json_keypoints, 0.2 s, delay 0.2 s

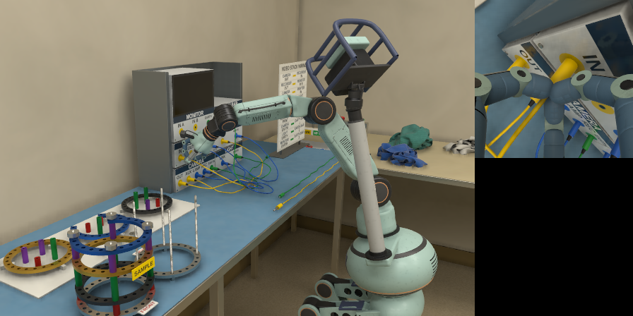R 602 338 134, 71 -2 -70, 28 -91 31, 1, tips 0 -10 132, 3 3 129, -10 6 133. Base. Camera -361 1648 606, 47 -84 -28, -87 -49 0
{"arm": {"points": [516.4, 340.7, 218.2, 599.2, 347.5, 131.0, 605.0, 328.6, 137.5], "thumb": [0.0, -9.5, 132.2], "index": [3.4, 3.0, 129.2], "middle": [-9.6, 5.8, 133.2]}, "base": [0.0, 0.0, 0.000]}

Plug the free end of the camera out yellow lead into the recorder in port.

{"arm": {"points": [515.1, 339.7, 215.9, 598.5, 345.8, 129.2, 603.9, 327.6, 135.5], "thumb": [0.0, 3.0, 123.9], "index": [-6.2, -3.7, 121.0], "middle": [6.7, -3.9, 120.0]}, "base": [0.5, 0.1, -0.001]}
